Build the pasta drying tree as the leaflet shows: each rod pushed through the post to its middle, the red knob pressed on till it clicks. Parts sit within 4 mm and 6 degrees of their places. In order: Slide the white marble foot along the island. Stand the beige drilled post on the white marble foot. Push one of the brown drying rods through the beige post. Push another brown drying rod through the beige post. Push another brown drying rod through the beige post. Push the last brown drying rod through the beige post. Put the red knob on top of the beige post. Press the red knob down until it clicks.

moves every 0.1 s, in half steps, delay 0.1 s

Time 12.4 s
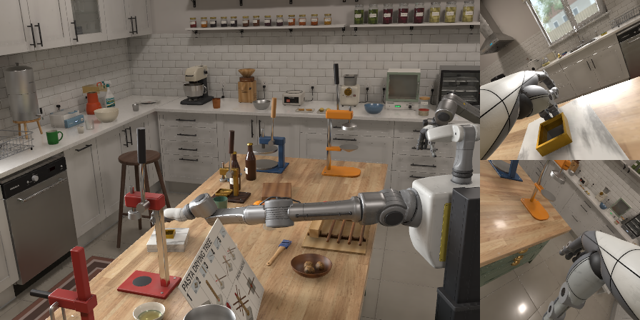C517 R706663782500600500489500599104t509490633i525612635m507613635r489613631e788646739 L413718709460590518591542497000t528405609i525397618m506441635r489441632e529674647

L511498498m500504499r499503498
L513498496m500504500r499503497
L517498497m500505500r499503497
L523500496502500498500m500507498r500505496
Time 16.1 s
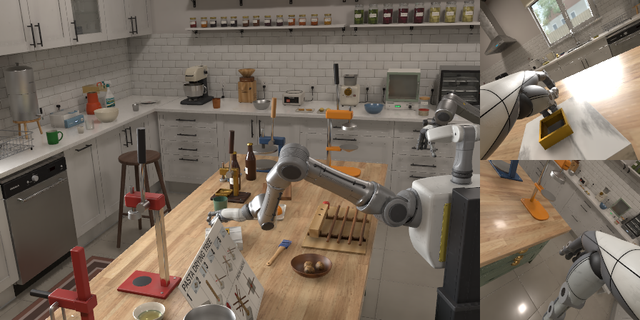C517 R706663782500600500489500599104t509490633i525612635m507613635r489613631e788646739 L472719707460590519591542496000t528405610i526397618m506421625r488424617e541624637

L491486496i500511498m499484491r497486492
L484480497t500501500i499511498m500501503r500502504
L482470497t500501499m500507506r501508506
L491458504500498500500t499503501r501506504
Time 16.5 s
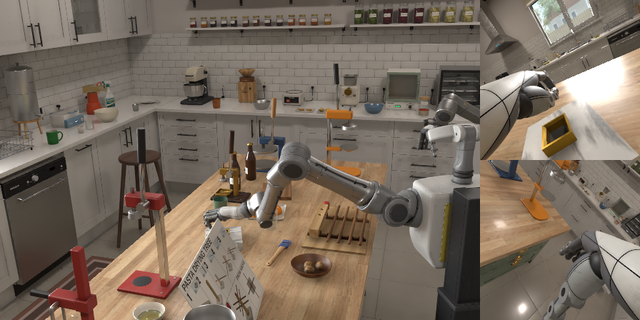C517 R706663781500600500489500599104t509490633i525612635m507613635r489613631e788646739 L469715706460590519591541497000t528406609i525397618m505407619r485413613e542622637

L502448513500494500500t499504502
L515448536502488498500t500500499
L528454556501484494500t500499499i500510498e496506520
L539464573502484492500e485524524
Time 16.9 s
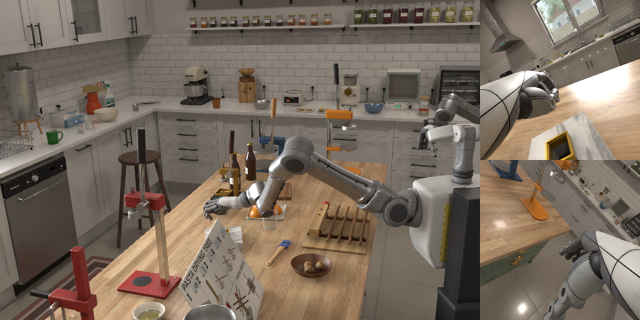C517 R706663781500600500489500599104t509490633i525612635m507613635r489613631e788646739 L471706714460590517592539504000t528408609i525399618m505409620r486416614e544619639

L545468580500486492500e479538524
L554462580500492490500e489524533
L559452575498502487500
L569444573498514489500
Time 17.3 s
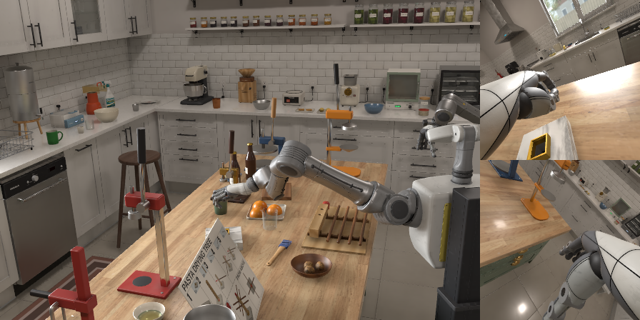C517 R706663782500600500489500599104t509490633i525612635m507613635r489613631e788646739 L480700728465593514594533510000t528408609i525399618m505409620r486416614e542623643

L572442567496522491500
L572444557494530491500
L570446546494536491500i499509498
L569452534493538493500t500500499
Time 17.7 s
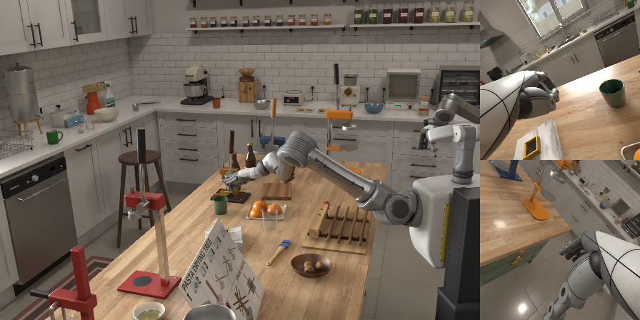C517 R706663782500600500489500599104t509490633i525612635m507613635r489613631e788646739 L497688742476596515596526489000t528408609i525399618m505409620r486416614e547616647

L568456528493538493500e509484484
L569460522493538495500e509484484
L569464520493538496500e507486483
L570468516493540496500e506490481
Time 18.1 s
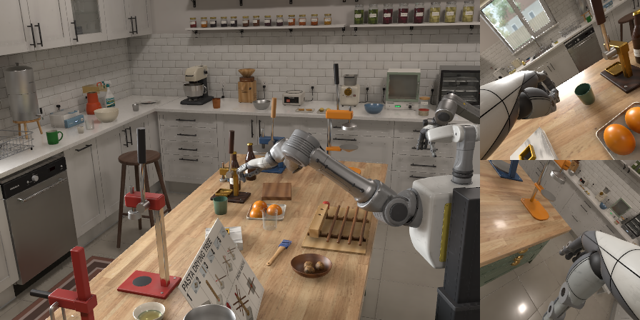C517 R706663781500600500489500599104t509490633i525612635m507613635r489613631e788646739 L511680748483597516590522462000t528409609i525399618m505409620r486416614e548613642

L569470512493540496500e507490483
L572472508493538496500e507488483
L575474505493538496500t500498498e509488487
L579476503492538498500t500499499e509488487
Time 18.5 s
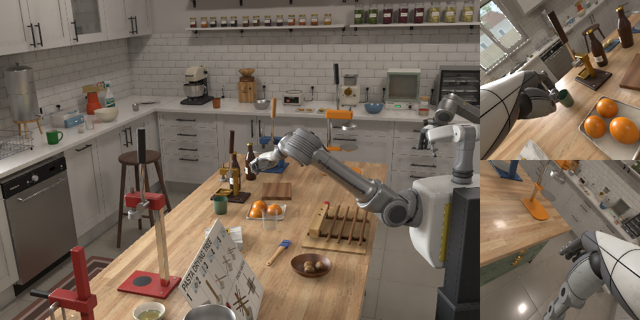C517 R706663781500600500489500599104t509490633i525612635m507613635r489613631e788646739 L526675750489598514576517437000t528409609i525399618m505409620r486416614e549611638

L584478500492538498500e510488490
L588480499492538498500e512486492
L593482496492538498500t500498499e511486494
L593486494492536498500t500499500e511488496
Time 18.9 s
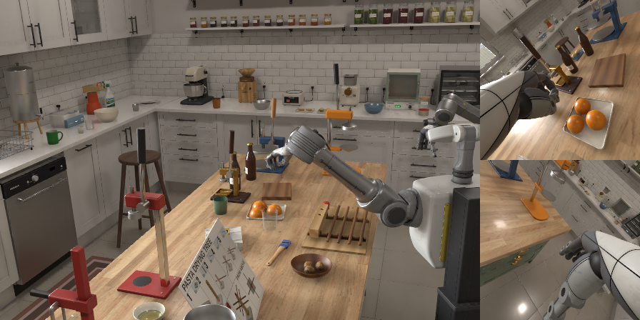C517 R706663782500600500489500599104t509490633i525612635m507613635r489613631e788646739 L544671750493599511556513418000t528409609i525399618m505409620r486416614e552608635

L587490493494534501500e510488500
L569492493496526499500t500499499i500508499
L548494493496516499500t500499498
L525496495498508500500t500499499
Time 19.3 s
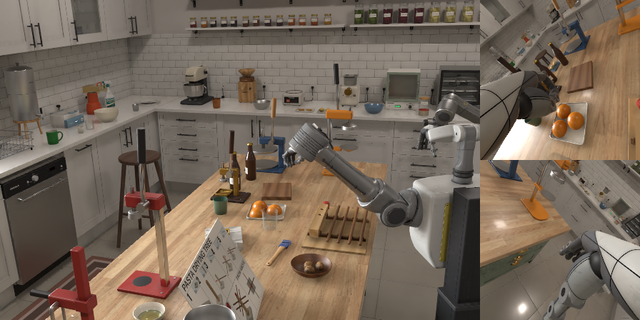C517 R706663782500600500489500599104t509490633i525612635m507613635r489613631e788646739 L557670749494599509540510409000t528409609i525399618m505409620r486416614e553606634

hold
Lt500498498
Lt500499499
hold
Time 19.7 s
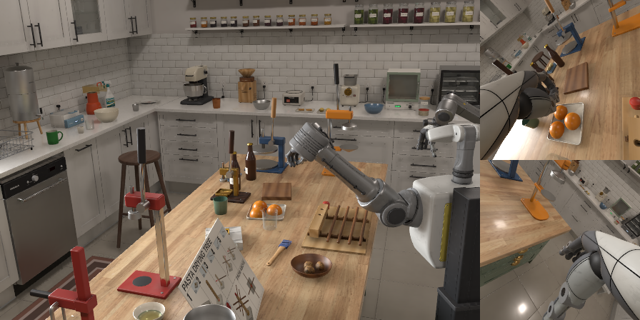C517 R706663782500600500489500599104t509490633i525612635m507613635r489613631e788646739 L559670749494599508538510408000t527409609i525400618m505409620r486416614e553606634

Lt500498498
Lt500499499
L501500496
Lt500498498
L501498496t500499499
Li500508499
Lt500498498
L503496496t500499499
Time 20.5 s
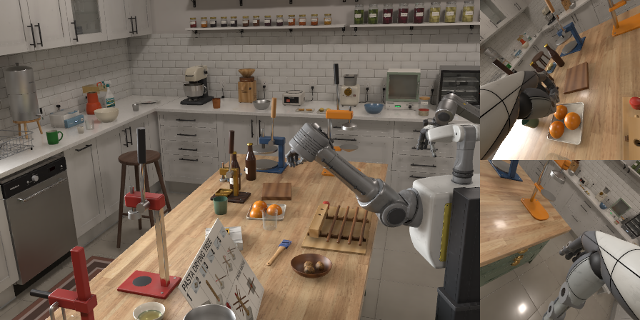C517 R706663782500600500489500599104t509490633i525612635m507613635r489613631e788646739 L559670749494599508538510408000t527409609i525400618m505409620r486416614e553606634

R502492498e498496502 L503490496e501492506
R502482498e498486502 L503482496t500498498e501482506
R503470496e498476502 L501472496t500499499e501472506
R501462496e498466502 L501462496e501462506
